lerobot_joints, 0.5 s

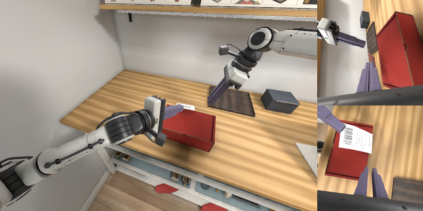R joints 110 41 -115 73 121 -71 -46, 579 -229 144, 9 30 -95, 95 -33 -2, 12. L joints 45 27 -62 118 19 -47 -43, 516 -82 153, 65 -69 -32, -35 10 -93, 0. Torso joints 397. Base. Head 0 42. Camera 154 0 493, 74 0 -67, 0 -100 0
{"right_j1.pos": 109.9, "right_j2.pos": 41.0, "right_j3.pos": -114.9, "right_j4.pos": 73.4, "right_j5.pos": 121.5, "right_j6.pos": -71.1, "right_j7.pos": -45.7, "right_grip.pos": 9, "left_j1.pos": 44.6, "left_j2.pos": 27.4, "left_j3.pos": -61.8, "left_j4.pos": 117.9, "left_j5.pos": 18.6, "left_j6.pos": -46.6, "left_j7.pos": -42.6, "left_grip.pos": 0, "t1.pos": 397.1, "forward.pos": 0.0, "left.pos": 0.0, "turn_left.pos": 0.0, "pan.pos": 0.0, "tilt.pos": 42.0}

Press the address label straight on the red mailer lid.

{"right_j1.pos": 108.2, "right_j2.pos": 38.8, "right_j3.pos": -114.2, "right_j4.pos": 67.9, "right_j5.pos": 121.0, "right_j6.pos": -71.6, "right_j7.pos": -47.3, "right_grip.pos": 9, "left_j1.pos": 41.4, "left_j2.pos": 29.3, "left_j3.pos": -65.0, "left_j4.pos": 117.5, "left_j5.pos": 18.8, "left_j6.pos": -39.7, "left_j7.pos": -45.2, "left_grip.pos": 0, "t1.pos": 397.1, "forward.pos": 0.1, "left.pos": -0.1, "turn_left.pos": 0.0, "pan.pos": 0.2, "tilt.pos": 41.9}
